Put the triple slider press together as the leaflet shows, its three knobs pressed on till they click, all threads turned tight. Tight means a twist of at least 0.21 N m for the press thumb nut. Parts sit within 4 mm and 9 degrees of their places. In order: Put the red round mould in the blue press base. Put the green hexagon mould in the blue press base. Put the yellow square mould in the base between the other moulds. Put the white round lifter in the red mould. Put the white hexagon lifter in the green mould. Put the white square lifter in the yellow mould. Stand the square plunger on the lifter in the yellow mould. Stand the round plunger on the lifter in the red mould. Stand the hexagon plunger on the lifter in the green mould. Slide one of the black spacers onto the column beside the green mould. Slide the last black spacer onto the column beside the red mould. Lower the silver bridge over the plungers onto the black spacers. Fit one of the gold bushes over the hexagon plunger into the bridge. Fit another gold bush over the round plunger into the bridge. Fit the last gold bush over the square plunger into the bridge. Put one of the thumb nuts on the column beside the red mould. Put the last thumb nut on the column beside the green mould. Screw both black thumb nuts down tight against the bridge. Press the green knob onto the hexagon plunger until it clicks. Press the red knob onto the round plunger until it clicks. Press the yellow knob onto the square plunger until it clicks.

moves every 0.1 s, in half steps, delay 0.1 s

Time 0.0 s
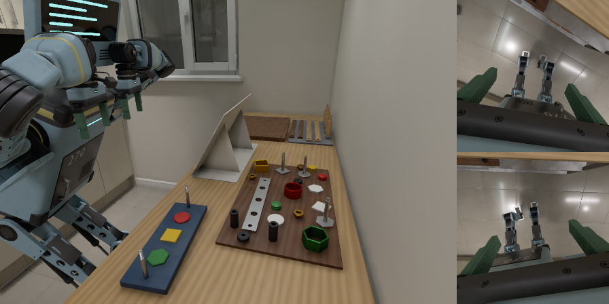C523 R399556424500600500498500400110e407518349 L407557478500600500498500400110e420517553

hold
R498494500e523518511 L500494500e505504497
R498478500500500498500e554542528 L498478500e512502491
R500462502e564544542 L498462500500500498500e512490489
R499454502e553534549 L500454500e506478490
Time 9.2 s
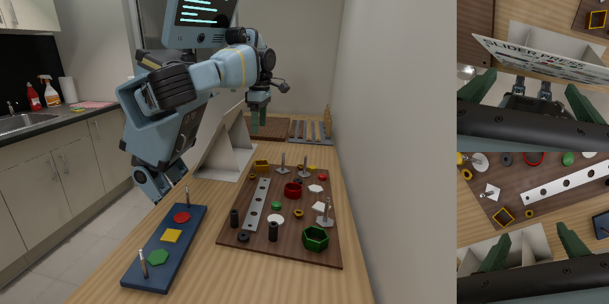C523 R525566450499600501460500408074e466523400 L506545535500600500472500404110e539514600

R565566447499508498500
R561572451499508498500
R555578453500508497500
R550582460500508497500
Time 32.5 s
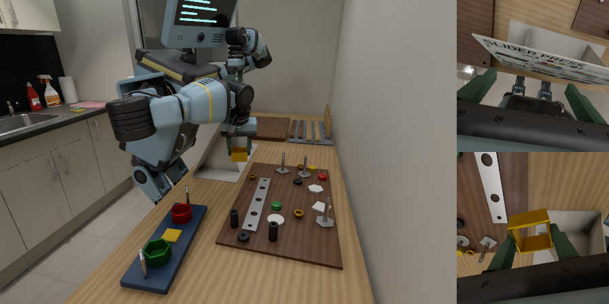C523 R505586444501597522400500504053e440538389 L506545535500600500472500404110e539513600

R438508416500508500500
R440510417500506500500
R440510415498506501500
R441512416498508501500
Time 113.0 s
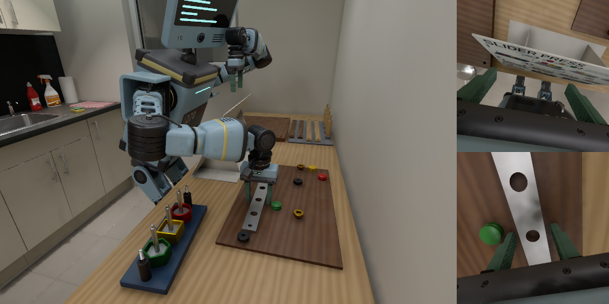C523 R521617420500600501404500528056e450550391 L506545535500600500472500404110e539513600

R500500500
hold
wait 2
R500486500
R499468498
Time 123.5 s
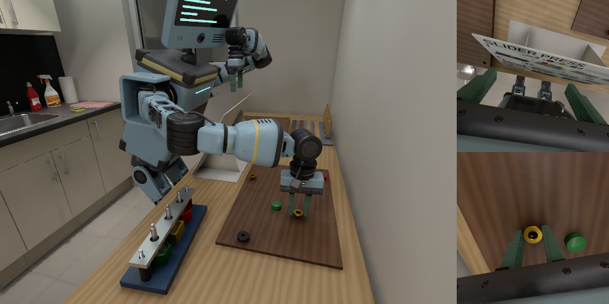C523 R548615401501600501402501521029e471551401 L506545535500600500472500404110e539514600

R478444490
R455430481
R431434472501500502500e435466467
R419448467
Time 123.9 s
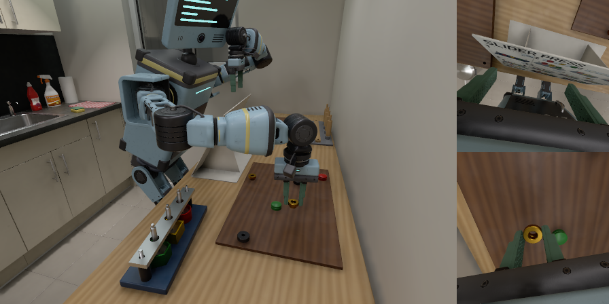C523 R542602398501600501402501521029e465547397 L506545535500600500472500404110e539514600

R411460463
R408468463
R407470462
R405474460
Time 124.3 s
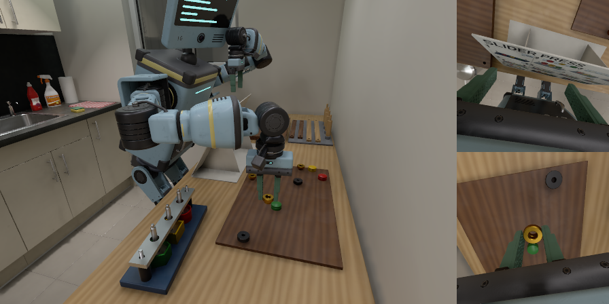C523 R522593390501600501402501521029e446543390 L506545535500600500472500404110e539514600

R405478460
R404482461501500502500
R405484460
R405486460
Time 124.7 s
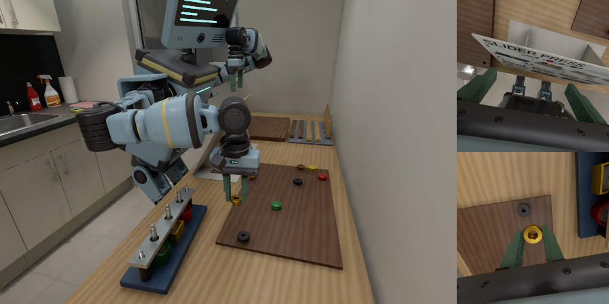C523 R501588381501600501402500521029e426542388 L506545535500600500472500404110e539514600

R405486460
R402490460
R402492460
R402494460e426508521
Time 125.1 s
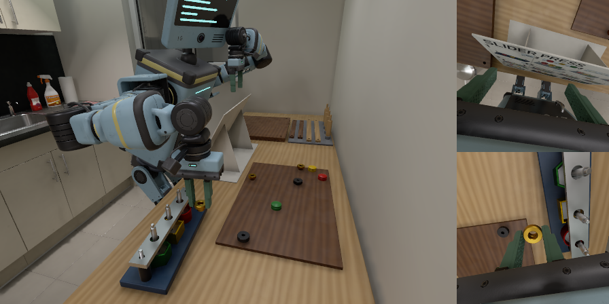C523 R479586372501600501402500520029e407543390 L506545535500600500472500404110e539514600

R405498460501500502500e436510523
R412500462e440508525
R434504472e460506518
R459506483
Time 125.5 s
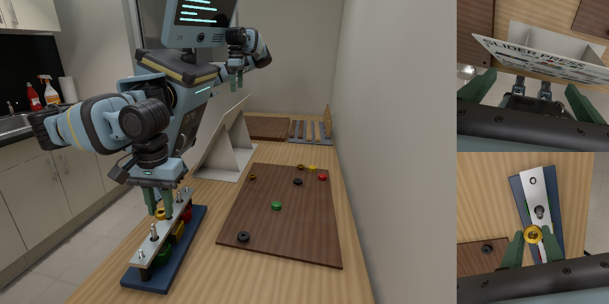C523 R459585363501600502402500521029e392544396 L506545534500600500472500404110e539513600

R482504492
R496500498
R500500500
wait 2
R502500496499500498500
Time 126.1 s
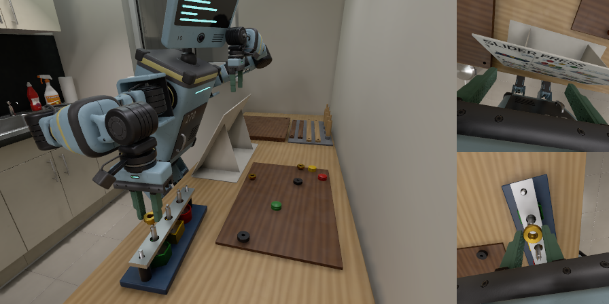C523 R456586361500600502402500521029e388545398 L506545535500600500472500404110e539513600

R503500492497500500500
R503506495497500500500
R502512499
R500516500
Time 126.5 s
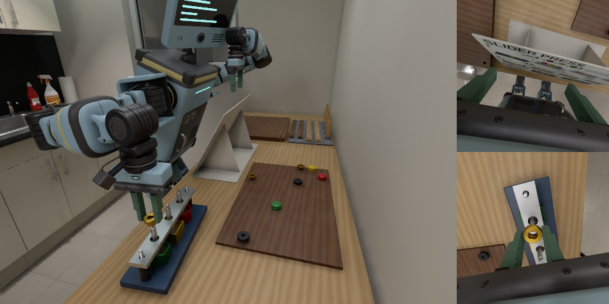C523 R456587360501600500402501520029e389545397 L506545535500600500472500404110e539513600

R500518500
R500528500
R498536501
R500536500
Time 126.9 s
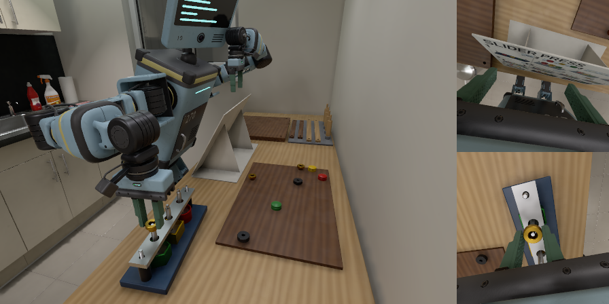C523 R456591360501600500402501521029e388545398 L506545535500600500472500404110e539513600

R500532500
R500524500
R500516500
hold
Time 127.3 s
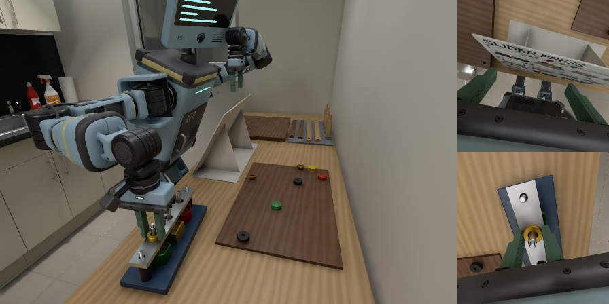C523 R456598360501600500402501521029e388544398 L506545535500600500472500404110e539513600

hold
hold
R500502500500500500513
hold
hold
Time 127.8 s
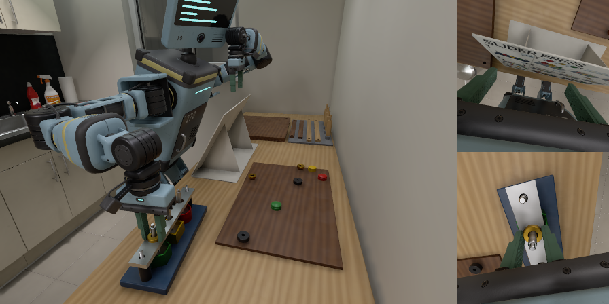C523 R456599360501600500402501521033e388544398 L506545535500600500472500404110e539513600

hold
R500490500
R500474500
R507452508
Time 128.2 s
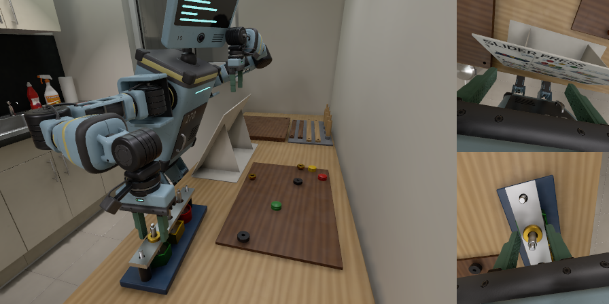C523 R456599360501600500402501521042e388544398 L506545535500600500472500404110e539514600

R515430521e509504495
R529430543503498500500e515504493
R546446569504496499500e522500489
R557464585506494500503e528496487
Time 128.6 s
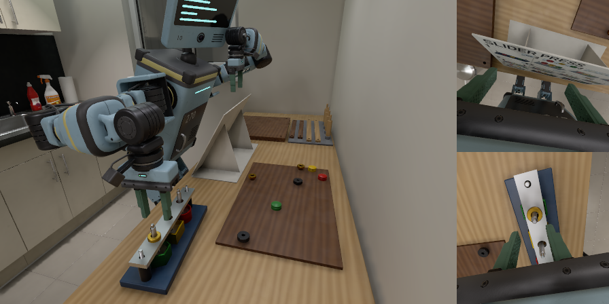C523 R460585365501600500402501520042e389544397 L506545535500600500472500404110e539513600

R561472590506494500500e535498483
R561480593507494499500
R561482593507492499500
R560484591507492499500
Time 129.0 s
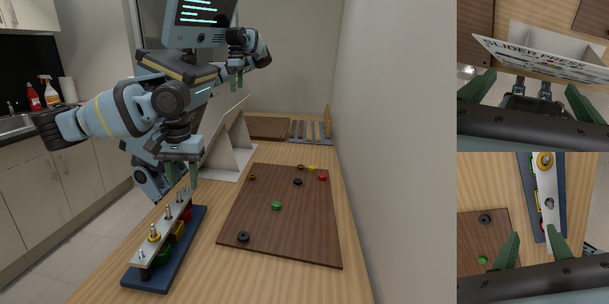C523 R472579385501600504401501515045e397544394 L506545535500600500472500404110e539514600

R561486593509492498500
R562488594509492498500
R561490593507492499500
R561492593507492499500
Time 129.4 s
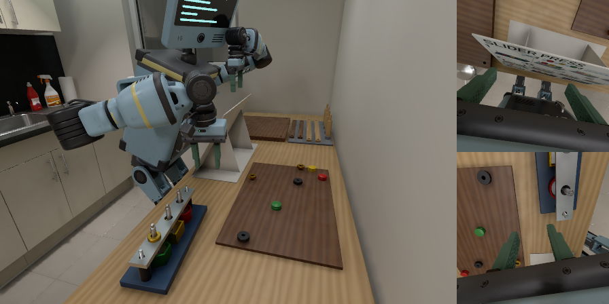C523 R486575406501600510400501509045e411541390 L506545535500600500472500404110e539514600

R562494594507492499500
R561494593507492499500e584484497
R561494593507492499500e586482502
R561496593507494499500e593484510
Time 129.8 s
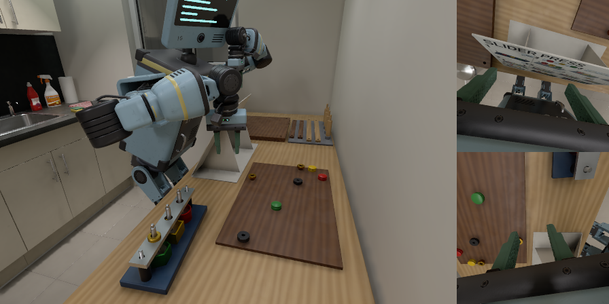C523 R499574427501599515400500503045e430539388 L506545535500600500472500404110e539513600

R562500594507494499500
R561500593506494498500
R560504591504494499500
R548526575504496499500
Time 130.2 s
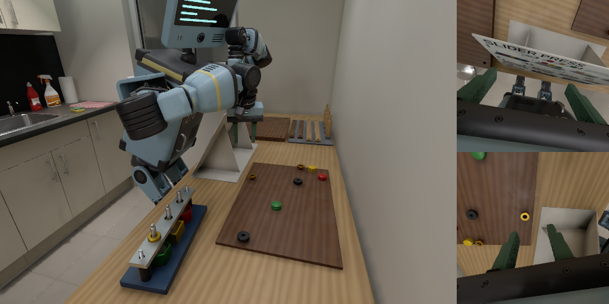C523 R512574447500598519400500498045e451536392 L506545535500600500472500404110e539513600

R529562543e539518514
R511588516502498499500e510528502
R500596503e499536498
R499582498e495534497
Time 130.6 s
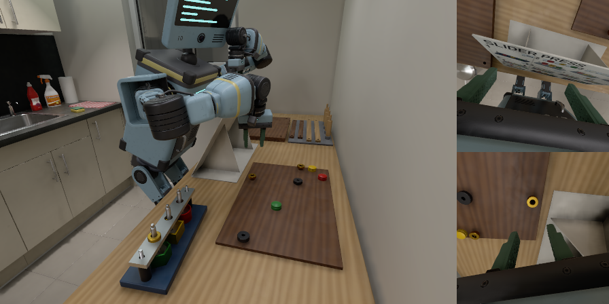C523 R519586459499598521400500496045e462540396 L506545535500600500472500404110e539514600

R499560498e496524498
R500534500
R500514500
hold
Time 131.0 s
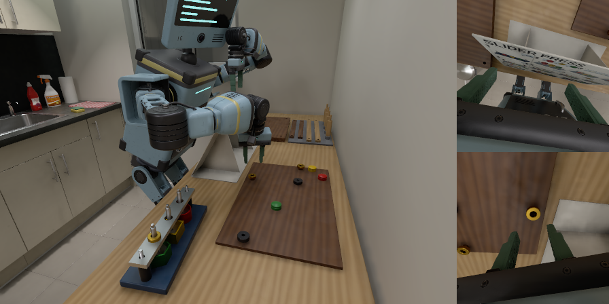C523 R519599459500598521400501496045e461545395 L506545535500600500472500404110e539513600

hold
hold
hold
R496512501501500502500
R493528504
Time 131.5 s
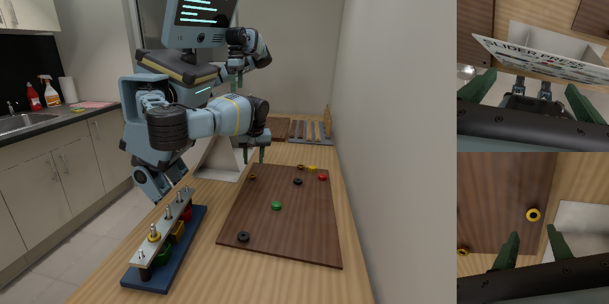C523 R519600459500598521400501496045e461546395 L506545535500600500472500404110e539514600

R494542505
R497548503
R500542500
R500532500
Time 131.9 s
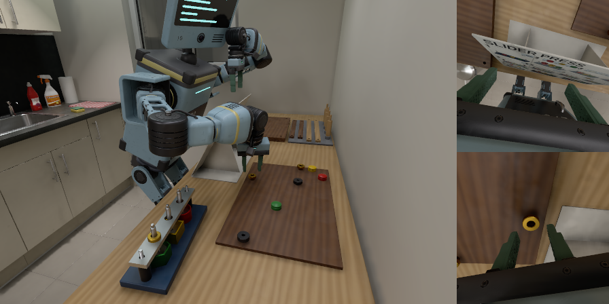C523 R518609459499598522400500496045e461549395 L506545535500600500472500404110e539514600

R500522500
R500516500
R500510500
hold
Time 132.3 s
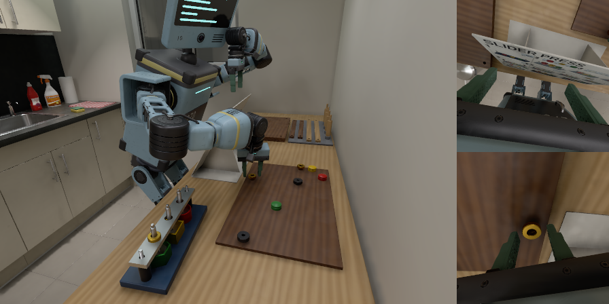C523 R518614459499598522400500496045e461552396 L506545535500600500472500404110e539514600

hold
R499500498500500500479
hold
R500500500
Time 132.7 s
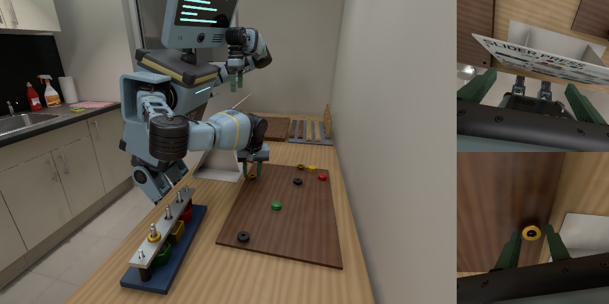C523 R518614459499598522400500496032e461552396 L506545535500600500472500404110e539514600

hold
hold
hold
R500486500
R500468500
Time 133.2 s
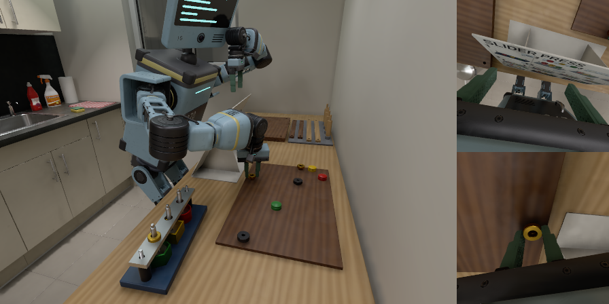C523 R518614459499598522400500496029e461552396 L506545535500600500472500404110e539514600

R500448500
R500432500e502466499
R499416498
R492410491
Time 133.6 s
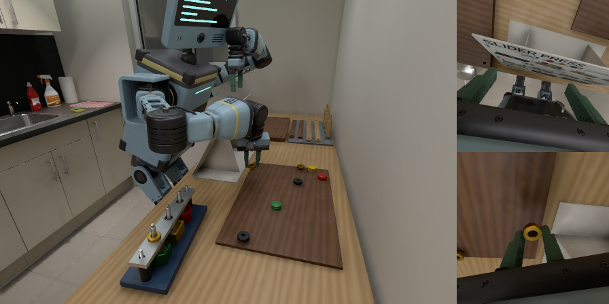C523 R518601459500598522400500496029e461547395 L506545535500600500472500404110e539514600

R470426468
R446450443501500502500
R435468430
R432480427
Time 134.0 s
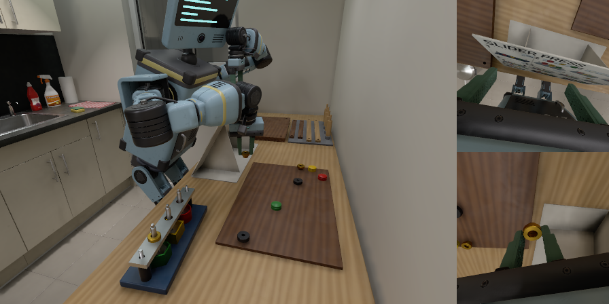C523 R510586450500598522400500496029e452542392 L506545535500600500472500404110e539514600

R432486427
R431488425
R429492424
R429494426
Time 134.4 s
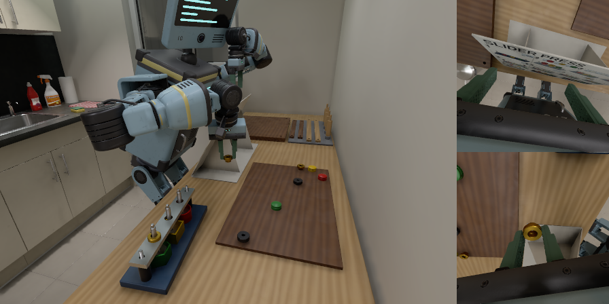C523 R495583433500598522400501496029e429542388 L506545535500600500472500404110e539514600

R429496426
R431498425
R432500424500500503500
R431502425e424508523
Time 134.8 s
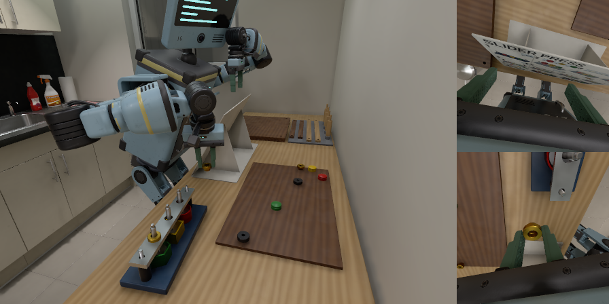C523 R479583417500598522400500496029e406542391 L506545535500600500472500404110e539514600

R433504428
R438506434
R453508451
R471508469
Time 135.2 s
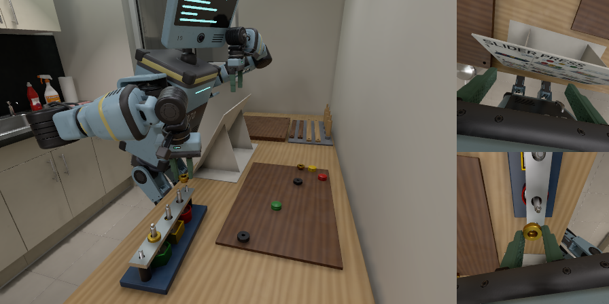C523 R465584402499597522400500496029e391543396 L506545534500600500472500404110e539514600

R487506485
hold
hold
hold
hold
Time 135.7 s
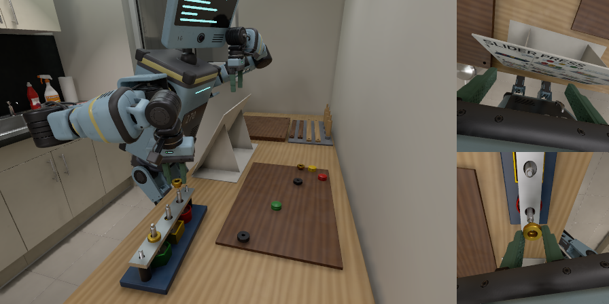C523 R463585399499598522400500496029e387543398 L506545535500600500472500404110e539514600

R503500497499500498500
R505500493
R503504495
R502510499
R498514501
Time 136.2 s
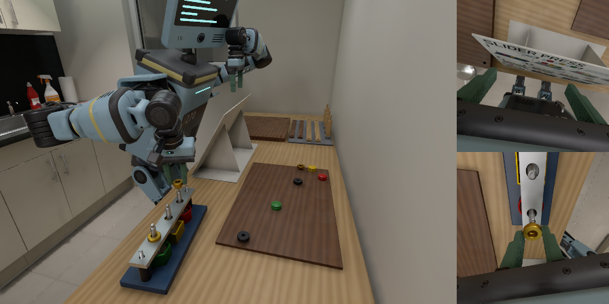C523 R463585398499598521400500495029e388543398 L506545535500600500472500404110e539514600

R498514501
R500518500
R500522500
R500530500
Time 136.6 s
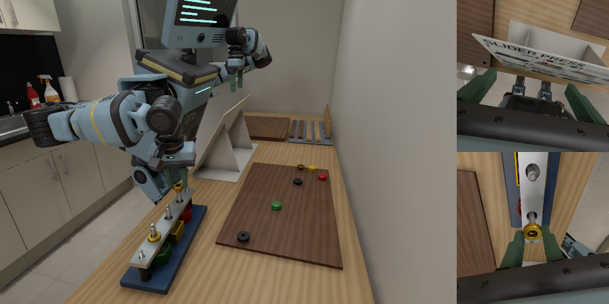C523 R463589398499598521400500496029e387543398 L506545535500600500472500404110e539514600

R500534500e498504501
R500532500e500508500
R500526500497500500500
R500518500
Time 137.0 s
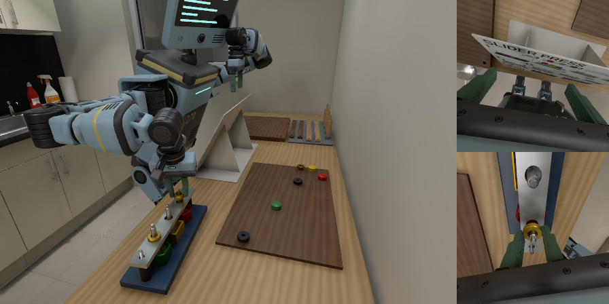C523 R463596398499598521400500496029e387544398 L506545535500600500472500404110e539514600

R498516501
hold
hold
R500500500500500500514
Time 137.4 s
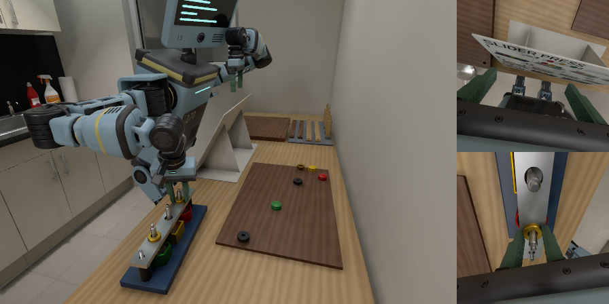C523 R463599398499598520400500496029e387544398 L506545535500600500472500404110e539513600

hold
hold
hold
R500498500
R500484500
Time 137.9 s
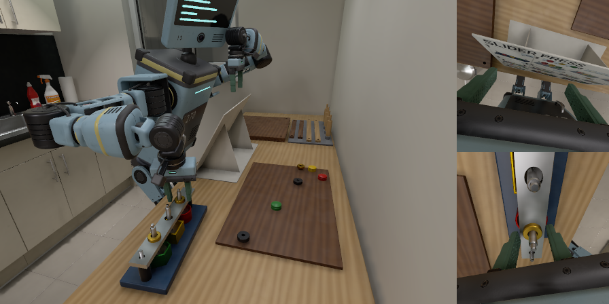C523 R463599398499598520400500496043e387544398 L506545535500600500472500404110e539513600

R503468500
R513450510500502500500
R528442521500504500500
R554458538501508502500
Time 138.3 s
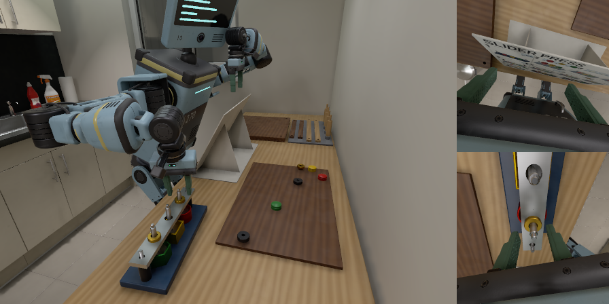C523 R464592399499598520400500496043e388544398 L506545535500600500472500404110e539513600

R575484554501516502503
R586500563502522499500
R586504563500524497500
R586504561500528500500
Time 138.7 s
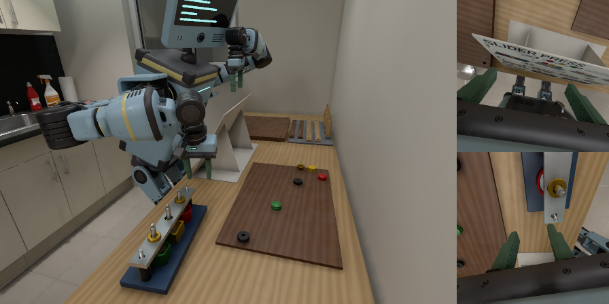C523 R479587410501598521400500507046e401542392 L506545535500600500472500404110e539513600

R586506561500534500500
R586508561502536499500
R585506562500534497500
R585508562499534498500e598494500
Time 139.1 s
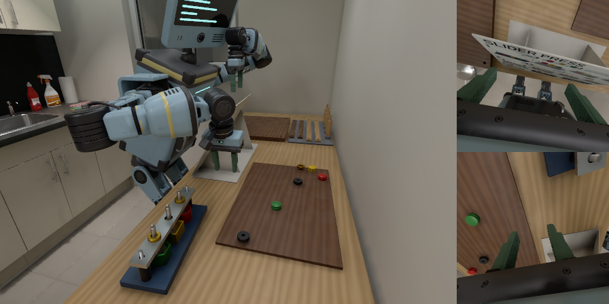C523 R498588424506598520405499531046e421543388 L506545535500600500472500404110e539513600

R586510561500534500500e597490506
R586510558502536499500
R585512562500536497500
R583512560499534498500
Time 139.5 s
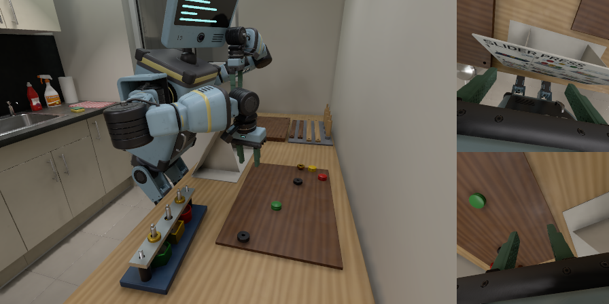C523 R517590437511598518416499555046e443542390 L506545535501600500472500404110e539513600

R586512561502534499500
R586514561502534499500
R585516559499534498500e593498547
R585518559499536498500e587496552
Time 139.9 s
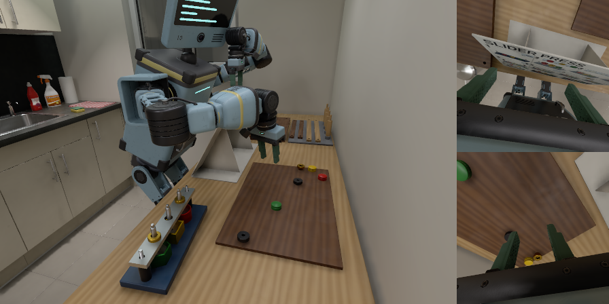C523 R536593451515598515433499574046e465543397 L506545535500600500472500404110e539513600

R583518558500534497500
R583518558500532497500
R581524557499528498500
R579528556499524498500
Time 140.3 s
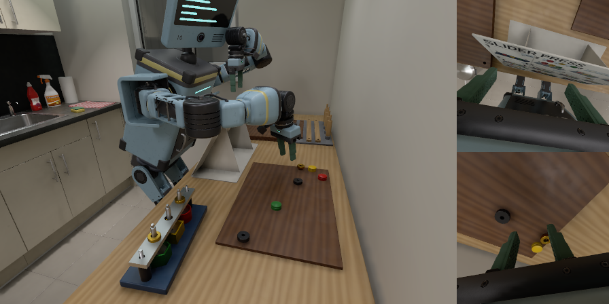C523 R554597464519598510454499589046e483543410 L506545535500600500472500404110e539513600

R573530551502520499500
R552526537502516499500
R533520520499510498500
R515512505
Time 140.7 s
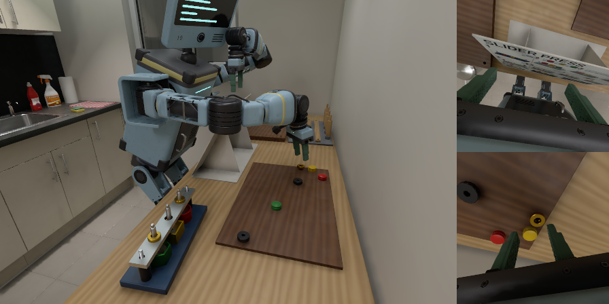C523 R569603476520598507469499595046e496546425 L506545535500600500472500404110e539513600

R504504502
hold
hold
R495504504503500500500
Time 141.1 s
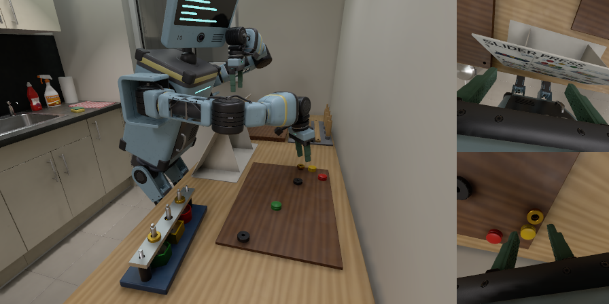C523 R571605477520598507471500596046e498547427 L506545535500600500472500404110e539513600

R492508509
R494514508501500502500
R497518503
R500524500
